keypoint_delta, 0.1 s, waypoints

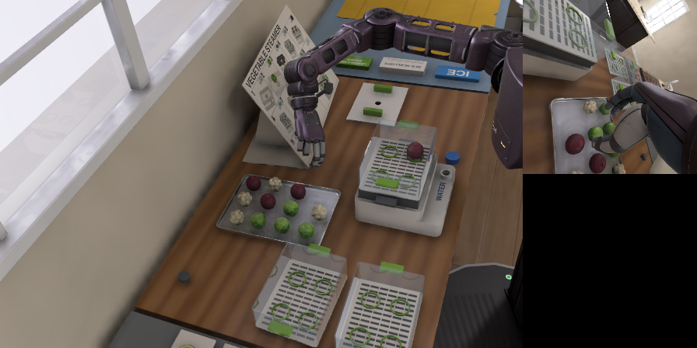R 1 918 1046, -23 97 -8, 33 0 -94, 45, tips 12 11 105, 20 68 106, 5 68 105, -8 34 56, -18 32 50. Base. Camera 1057, -9 67 73, 99 13 0

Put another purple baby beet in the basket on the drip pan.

R468571504488496487490496497t500500500m500501500r500500500l501500500
